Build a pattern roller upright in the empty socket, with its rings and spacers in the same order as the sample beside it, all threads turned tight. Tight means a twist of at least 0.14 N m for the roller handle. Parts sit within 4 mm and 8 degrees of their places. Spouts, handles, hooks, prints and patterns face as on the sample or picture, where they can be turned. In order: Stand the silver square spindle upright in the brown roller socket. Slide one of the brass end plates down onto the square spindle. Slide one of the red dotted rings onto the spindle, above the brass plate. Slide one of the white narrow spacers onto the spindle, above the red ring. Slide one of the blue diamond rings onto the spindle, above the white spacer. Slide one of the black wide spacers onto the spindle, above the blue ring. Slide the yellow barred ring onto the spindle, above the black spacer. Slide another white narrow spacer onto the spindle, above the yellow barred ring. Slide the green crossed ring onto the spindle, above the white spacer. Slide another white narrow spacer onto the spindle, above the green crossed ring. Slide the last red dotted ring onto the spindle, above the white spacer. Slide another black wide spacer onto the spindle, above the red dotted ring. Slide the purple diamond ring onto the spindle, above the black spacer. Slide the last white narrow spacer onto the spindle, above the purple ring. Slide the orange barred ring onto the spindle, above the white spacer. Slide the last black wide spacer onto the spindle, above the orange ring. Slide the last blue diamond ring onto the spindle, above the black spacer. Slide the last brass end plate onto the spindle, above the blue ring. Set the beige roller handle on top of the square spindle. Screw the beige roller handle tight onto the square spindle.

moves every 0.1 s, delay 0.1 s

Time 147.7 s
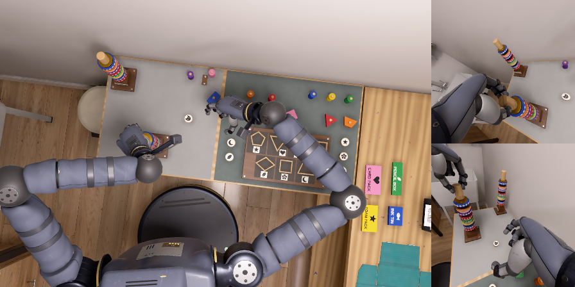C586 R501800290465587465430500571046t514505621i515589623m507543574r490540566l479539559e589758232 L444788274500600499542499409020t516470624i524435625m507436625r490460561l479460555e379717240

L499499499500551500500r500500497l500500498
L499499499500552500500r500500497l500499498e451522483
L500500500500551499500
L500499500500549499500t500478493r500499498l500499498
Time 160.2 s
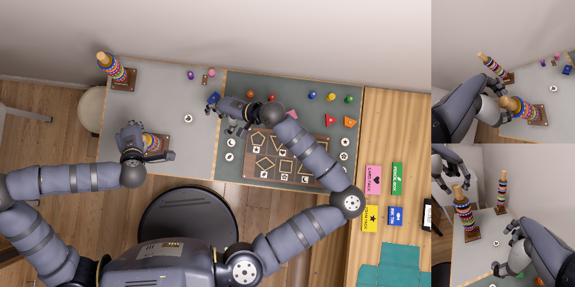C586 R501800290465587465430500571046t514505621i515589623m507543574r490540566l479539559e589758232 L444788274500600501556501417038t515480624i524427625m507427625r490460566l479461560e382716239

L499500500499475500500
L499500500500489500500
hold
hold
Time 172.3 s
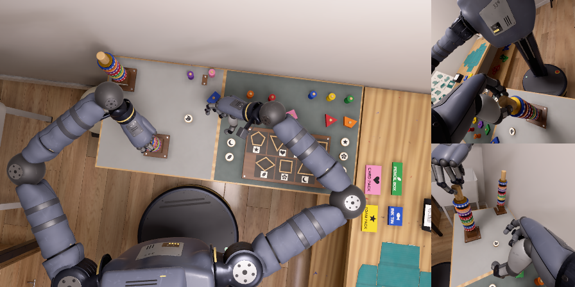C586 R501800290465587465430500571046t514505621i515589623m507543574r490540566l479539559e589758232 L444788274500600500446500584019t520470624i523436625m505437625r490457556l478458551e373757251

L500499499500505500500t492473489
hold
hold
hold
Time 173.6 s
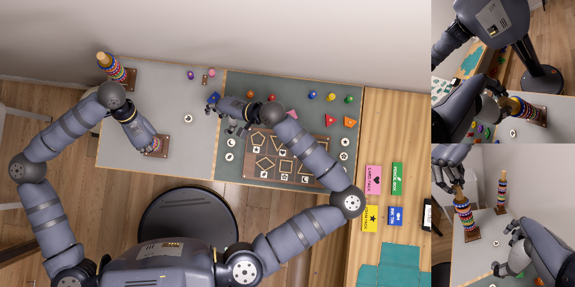C586 R501800290465587465430500571046t514505621i515589623m507543574r490540566l479539559e589758232 L444788274500600500446500584021t518471624i524436625m505436625r490457556l478458551e374756251

L499498498t500502500i500497500m500497500
L494494495500503500500t500503499i500496500m500496499
L488490489500506500500t499508499i500492500m500492499r500501502l500501501
L481486481500505500500t498511500i500490500m501490500r500504504l501502505
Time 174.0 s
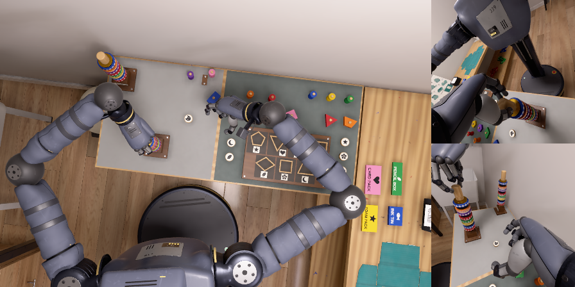C586 R501800290465587465430500571046t514505621i515589623m507543574r490540566l479539559e589758232 L440785271500600500449500586034t518478624i524428625m505429624r490458557l478459551e371755249

L474483474t498508501r500501505l500501504e472492484
L472482470r500501503l501502504
L474483469t499501500r500499504l500501504
L479488475l501501504
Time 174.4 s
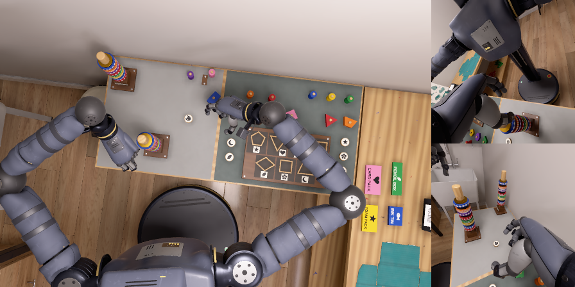C586 R501800290465587465430500571046t514505621i515589623m507543574r490540566l479539559e589758232 L429777258500600501450500586046t516484625i524423625m506423625r490459562l479461557e359752242

L486494483r500499503
L493498492t499500500r500500502
hold
Lr500501501
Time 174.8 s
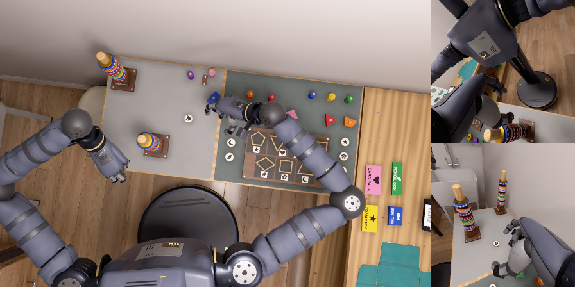C586 R501800290465587465430500571046t514505621i515589623m507543574r490540566l479539559e589758232 L426777255500600500450500586046t515484624i524423625m506423625r490459565l479461559e355752238

Lr500501501
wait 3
L500501501
hold
hold
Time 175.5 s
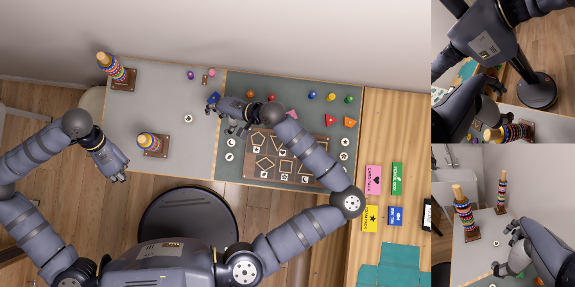C586 R501800290465587465430500571046t514505621i515589623m507543574r490540566l479539559e589758232 L426777255500600500450500586046t515484624i524423625m506423625r490460566l479461559e355753238

hold
hold
hold
hold
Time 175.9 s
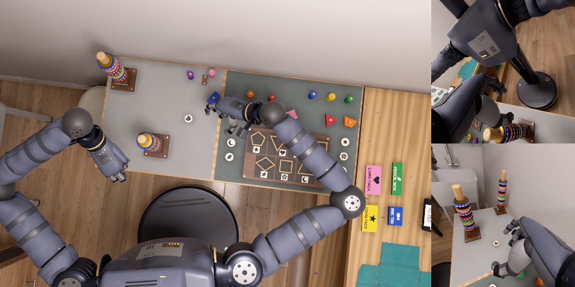C586 R501800290465587465430500571046t514505621i515589623m507543574r490540566l479539559e589758232 L426777255500600500450500586046t515484624i524423625m506423625r490460566l479461559e355753238

hold
hold
hold
hold
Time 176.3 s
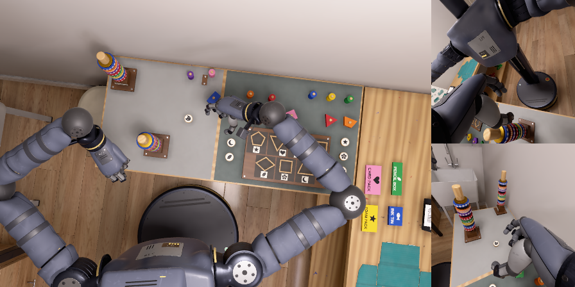C586 R501800290465587465430500571046t514505621i515589623m507543574r490540566l479539559e589758232 L426777255500600500450500586046t515484624i524423625m506423625r490460566l479461559e355753238

done
